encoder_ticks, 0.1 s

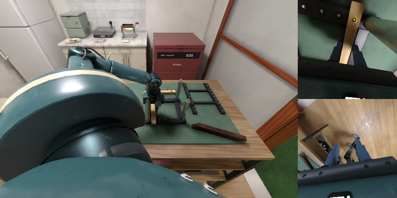R joints 141 74 -127 107 -74 99 -103, 388 -391 322, 0 1 -100, -73 -68 0, 46. L joints 43 84 -69 105 -102 66 -100, 348 450 44, 0 0 -100, -84 54 0, 31. Torso joints 475. Base. Head 57 43. Camera 74 70 568, 40 62 -68, 84 -54 0
3650,2892,606,3266,1208,3169,872,46,2533,3005,1261,3242,889,2798,907,31,475,0,0,2048,2699,2537

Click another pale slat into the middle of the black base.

3650,2894,606,3267,1207,3169,872,46,2545,3016,1273,3255,901,2819,911,46,475,0,0,2048,2698,2537
